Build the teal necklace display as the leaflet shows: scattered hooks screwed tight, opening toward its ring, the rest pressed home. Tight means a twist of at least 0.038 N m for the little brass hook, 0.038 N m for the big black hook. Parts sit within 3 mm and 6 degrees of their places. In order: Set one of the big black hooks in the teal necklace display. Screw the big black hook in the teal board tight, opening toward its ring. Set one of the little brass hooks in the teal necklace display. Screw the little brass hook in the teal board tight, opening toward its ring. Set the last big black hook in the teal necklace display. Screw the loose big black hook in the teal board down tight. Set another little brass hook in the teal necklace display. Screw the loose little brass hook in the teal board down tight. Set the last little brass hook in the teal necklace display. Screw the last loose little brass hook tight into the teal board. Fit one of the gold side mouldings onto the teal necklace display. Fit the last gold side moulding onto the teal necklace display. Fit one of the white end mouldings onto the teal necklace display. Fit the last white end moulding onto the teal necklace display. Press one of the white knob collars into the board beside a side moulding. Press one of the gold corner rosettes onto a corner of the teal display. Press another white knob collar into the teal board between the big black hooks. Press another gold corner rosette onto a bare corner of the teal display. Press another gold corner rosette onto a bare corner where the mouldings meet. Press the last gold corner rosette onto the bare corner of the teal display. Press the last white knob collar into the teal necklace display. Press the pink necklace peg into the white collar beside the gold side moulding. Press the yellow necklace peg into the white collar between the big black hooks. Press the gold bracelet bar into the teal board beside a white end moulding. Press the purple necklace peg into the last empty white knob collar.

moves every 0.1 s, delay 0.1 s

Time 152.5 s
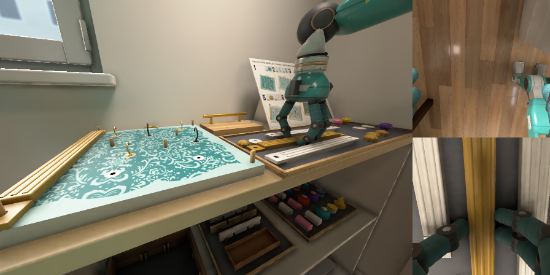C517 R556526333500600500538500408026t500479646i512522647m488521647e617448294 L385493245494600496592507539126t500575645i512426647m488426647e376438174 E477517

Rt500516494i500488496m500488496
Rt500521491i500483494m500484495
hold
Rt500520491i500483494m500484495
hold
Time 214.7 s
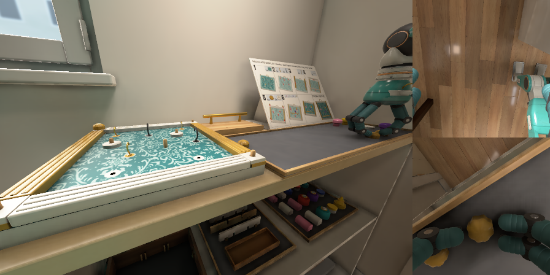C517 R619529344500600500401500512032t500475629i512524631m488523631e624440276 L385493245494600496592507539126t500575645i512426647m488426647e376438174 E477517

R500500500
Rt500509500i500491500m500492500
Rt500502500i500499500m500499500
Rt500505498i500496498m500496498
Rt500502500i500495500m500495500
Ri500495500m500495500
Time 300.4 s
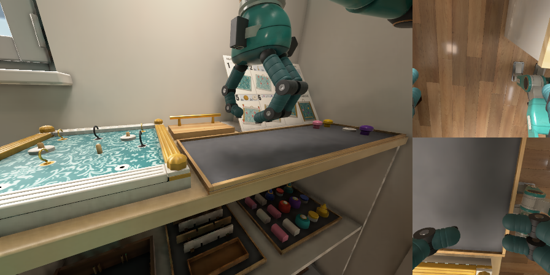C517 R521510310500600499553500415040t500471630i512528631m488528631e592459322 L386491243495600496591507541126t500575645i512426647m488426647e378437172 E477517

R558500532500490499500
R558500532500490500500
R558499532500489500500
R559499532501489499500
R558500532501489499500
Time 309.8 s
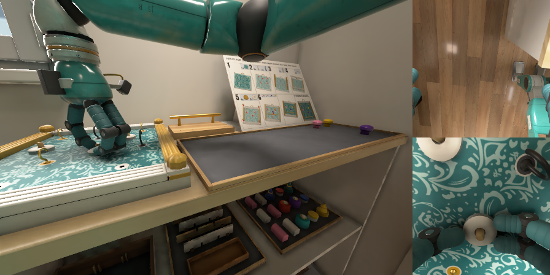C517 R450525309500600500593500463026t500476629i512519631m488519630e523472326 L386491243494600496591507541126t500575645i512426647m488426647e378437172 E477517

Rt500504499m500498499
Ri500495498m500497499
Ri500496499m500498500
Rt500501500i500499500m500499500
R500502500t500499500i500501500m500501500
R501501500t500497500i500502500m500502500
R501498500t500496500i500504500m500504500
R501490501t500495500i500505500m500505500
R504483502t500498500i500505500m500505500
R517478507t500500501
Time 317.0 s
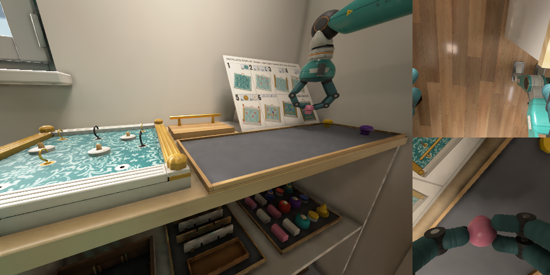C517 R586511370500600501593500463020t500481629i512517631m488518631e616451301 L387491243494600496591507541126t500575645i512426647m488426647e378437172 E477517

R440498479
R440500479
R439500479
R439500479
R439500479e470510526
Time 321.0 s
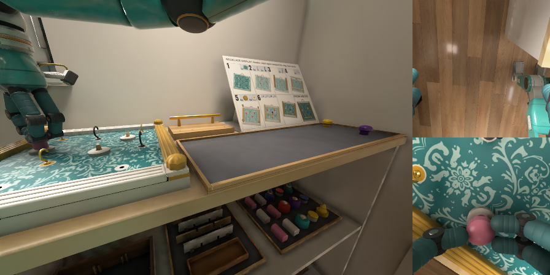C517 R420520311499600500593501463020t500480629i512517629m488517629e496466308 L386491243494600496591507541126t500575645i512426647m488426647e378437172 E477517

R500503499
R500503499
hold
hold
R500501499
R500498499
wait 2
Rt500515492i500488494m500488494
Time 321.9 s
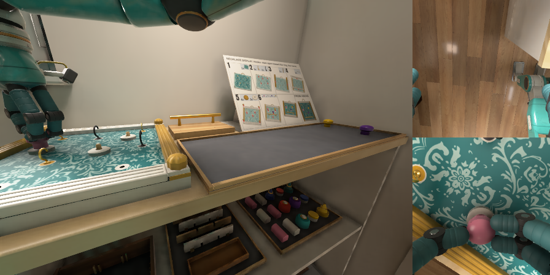C517 R421519311500600500593500463020t500480630i512516631m488517631e496465308 L387491243494600496591507541126t500575645i512426647m488426647e378437172 E477517

Rt500505497i500496498m500496498
Rt500499500i500501500m500501500
Rt500498500i500502500m500502500
Rt500496500i500504500m500504500
R500500500500500499500t500495500i500505500m500505500
Rt500493500i500509500m500508500
Rt500495500
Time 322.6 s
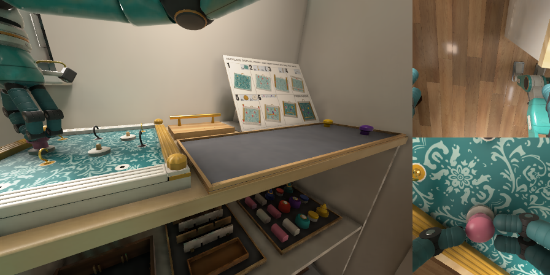C517 R421519311500600499593499463028t500476630i512520631m488521631e495465307 L386491243494600496591507541126t500575645i512426647m488426647e378437172 E477517

Rt500497500
hold
Rm500501500
Rt500501500
hold
R500499500
R500497500
R501490500
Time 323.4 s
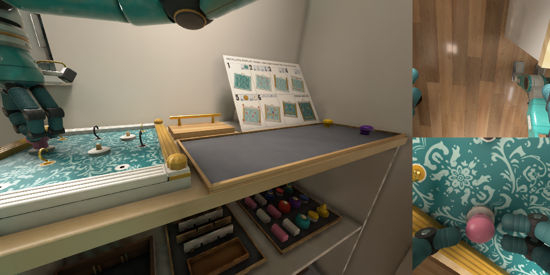C517 R421519311501600500593499463037t500473630i512527631m488526631e495465307 L387491243494600496591507541126t500575645i512426647m488426647e378437172 E477517

R504484502
R518482507
R534484512
R548491517
R556497520
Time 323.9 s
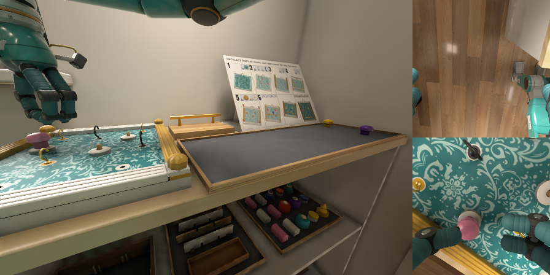C517 R429511314500600500593500463037t500473630i512527631m488526631e503462314 L387491243494600496591507541126t500575645i512426647m488426647e379437172 E477517

R560499522
R561500522
R561500522
R560500521
R560500521
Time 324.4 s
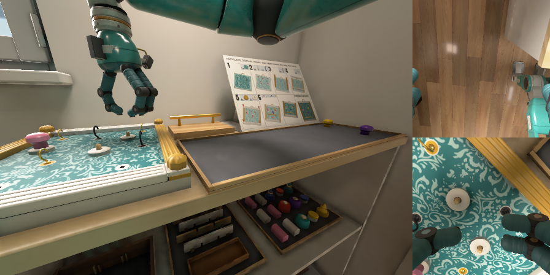C517 R457510324500600500593500463037t500473630i512527631m488526631e535464330 L386491243494600496591507541126t500575645i512426647m488426647e378437172 E477517

R561500522
R561500521
R560500521
R560500522
R559500521
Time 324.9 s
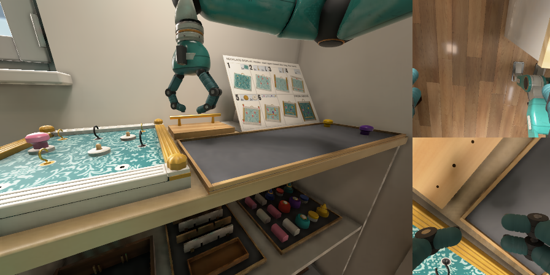C517 R494510338500600500593500463037t500473630i512527631m488526631e568464331 L386491243494600496591507541126t500575645i512426647m488426647e378437172 E477517

R560500521
R560499521
R559499522
R560500522
R560500521e536485473
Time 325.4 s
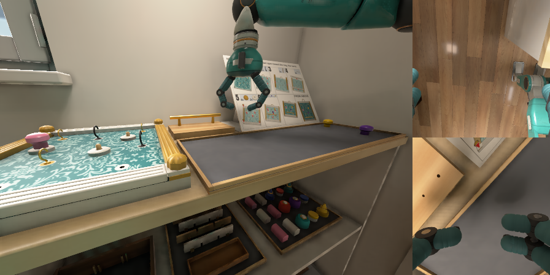C517 R526510350500600499593500463037t500473630i512527631m488526631e595460321 L386491243494600496591507541126t500575645i512426647m488426647e378437172 E477517

R560499521
R560499522
R559500521
R560500521
R560499521
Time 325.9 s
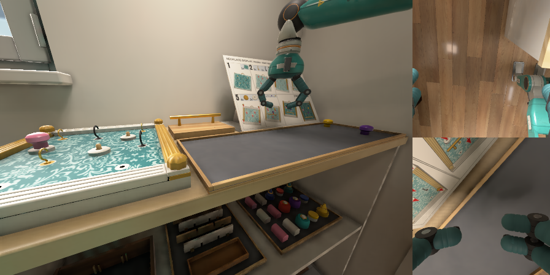C517 R559510362500600499593500463037t500473630i512527631m488526631e611454307 L386491243494600496591507541126t500575645i512426647m488426647e378437172 E477517

R560499521
R560500521
R560502521
R558503520
R553507519
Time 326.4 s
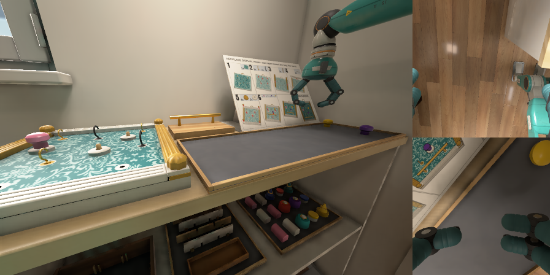C517 R589510373499600499593500463037t500473630i512527631m488526631e615452303 L386491243494600496591507541126t500575645i512426647m488426647e378437172 E477517

R544511516
R531513511
R519511507
R509506504
hold
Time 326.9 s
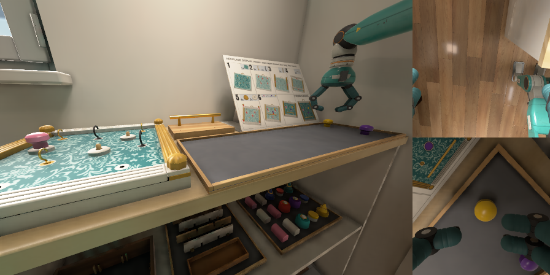C517 R614515381499600499593500463037t500473630i512527631m488526631e612457307 L386491243494600496591507541126t500575645i512426647m488426647e378437172 E477517

hold
hold
R500507500
R501514500501500499500
R501518500
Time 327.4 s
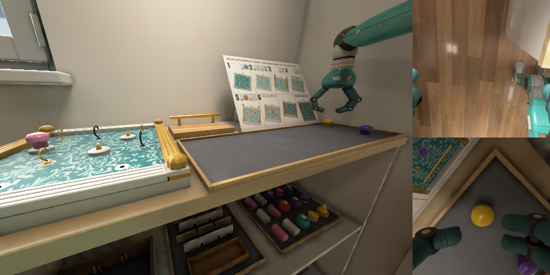C517 R614516382500600500593500463037t500473630i512527631m488526631e612458307 L386491243494600496591507541126t500575645i512426647m488426647e378437172 E477517

R501518500e500501500
R500516500
R499511500
R500506500
hold
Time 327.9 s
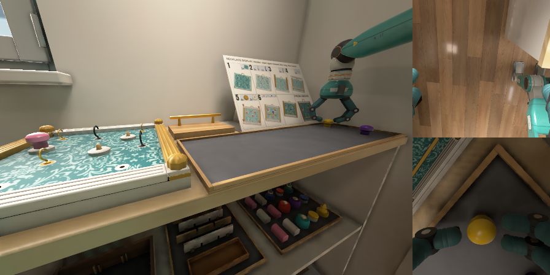C517 R615525382501600501593499463037t500473630i512527631m488526631e612459307 L386491243494600496591507541126t500575645i512426647m488426647e378437172 E477517

R500500500
Rt500504500i500495500m500496500
Rt500512500i500488500m500488500
Rt500503499i500497499m500497499
Rt500501500i500497500m500498500
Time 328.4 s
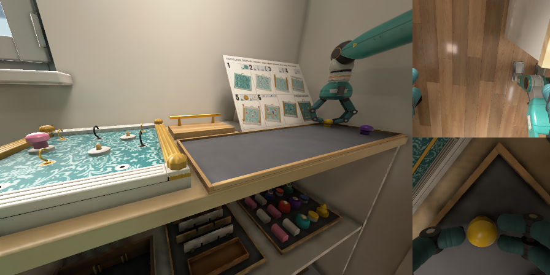C517 R615526382501600501593499463025t500479630i512521631m488521631e612459307 L387491243494600496591507541126t500575645i512426647m488426647e378437172 E477517

Rt500496499i500499499m500499499
Rt500503498i500494498m500494498
Rt500508495i500490496m500490496
Rt500505501i500495501m500496501
Rt500502500i500499500m500499500
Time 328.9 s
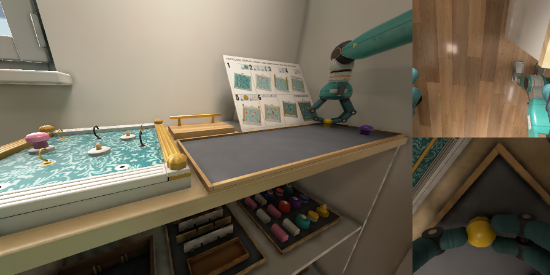C517 R615526382501600501593499463021t500479628i512517630m488517629e612459307 L387491243494600496591507541126t500575645i512426647m488426647e378437172 E477517

Rt500506498i500496498m500496498
Rt500511494i500491494m500491494
hold
Rt500512495i500489495m500489495
hold
hold
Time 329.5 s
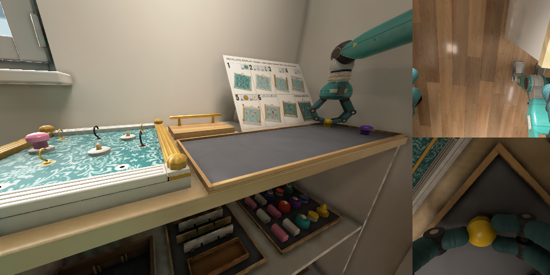C517 R615525382501600501593499463020t500480628i512517630m488517630e612459307 L387491243494600496591507541126t500575645i512426647m488426647e378437172 E477517

R500493500t500512494i500489494
R498485499
R487476496500499500500
R473473492500498500500
R458477488500498500500
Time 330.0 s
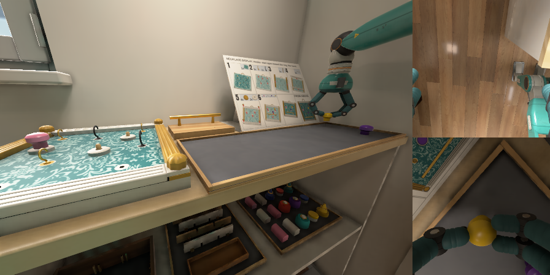C517 R611518380501600501593499464020t500480629i512517631m488518631e613457306 L386491243494600496591507541126t500575645i512426647m488426647e378437172 E477517

R447484485499498500500
R442492483499497501500
R441496482500497501500
R441499482500497501500
R440500482499497501500
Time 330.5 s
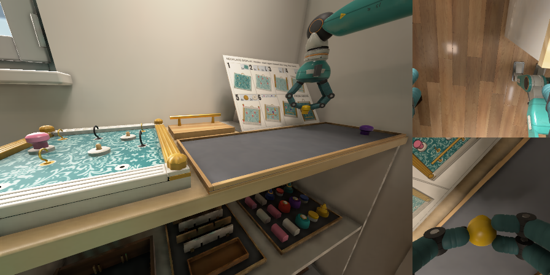C517 R581512371501600501595499469020t500480629i512517631m488517631e614452303 L387491243494600496591507541126t500575645i512426647m488426647e378437172 E477517

R440501482499498501500
R440500482500498500500e484505517
R440500482500497500500
R441500483499497501500
R441501483499497501500
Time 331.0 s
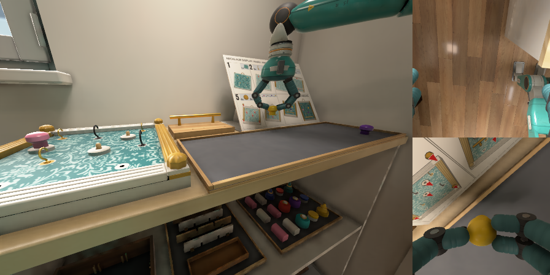C517 R548511361501600501597499474020t500480629i512517631m488517631e607456312 L386491243494600496591507541126t500575645i512426647m488426647e378437172 E477517

R440500482500497501500
R439499482500497501500
R440500482
R440501482499498500500
R441500482500497500500e453506518
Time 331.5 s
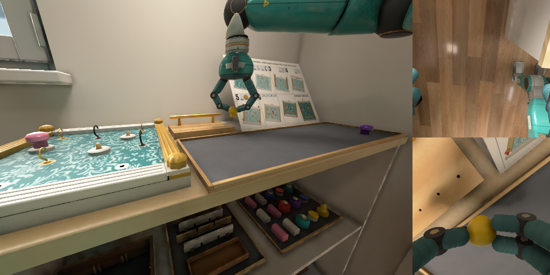C517 R515511351500600500598500478020t500480629i512517631m488517631e588462325 L386491243494600496591507541126t500575645i512426647m488426647e378437172 E477517

R441500482500497501500e449503515
R441500482500497501500e449503511
R440500482500497501500
R440499482500497501500
R441501482500497500500
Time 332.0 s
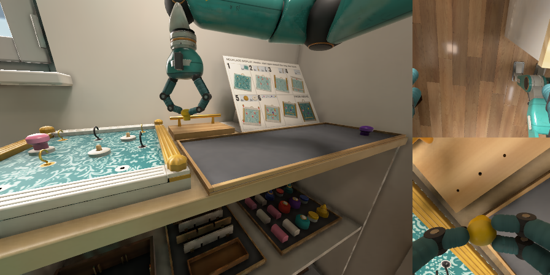C517 R483512340500600499599500484020t500480629i512517631m488517631e560466332 L387492243494600495591507541126t500575645i512426647m488426647e378437172 E477517

R442501482500498500500
R447502484500498501500
R455504487500498501500
R468506490500498501500
R480507493
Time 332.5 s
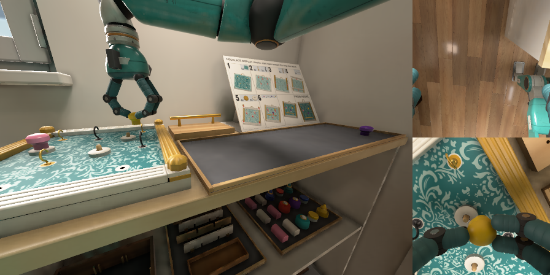C517 R457513332500600499599500488020t500480629i512517631m488517631e531466329 L387492243494600496591507541126t500575645i512426647m488426647e378437172 E477517

R491504497
R498501500
hold
hold
R500500500
hold
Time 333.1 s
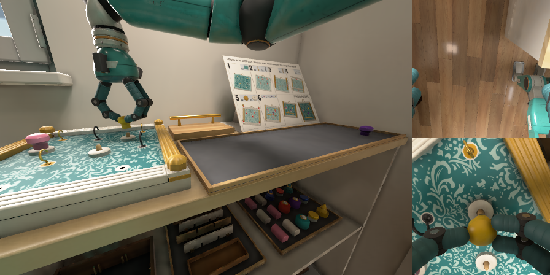C517 R451515330500600499599500489020t500480629i512517631m488517631e526467327 L386492243494600496591507541126t500575645i512426647m488426647e378437172 E477517

R500502501501500499500t500515493i500486492m500486492
R499507502t500515492i500485491m500485491
R499509502t500517491i500484491m500484491
R499509502t500517490i500484490
R500509501
R500511500m500484490
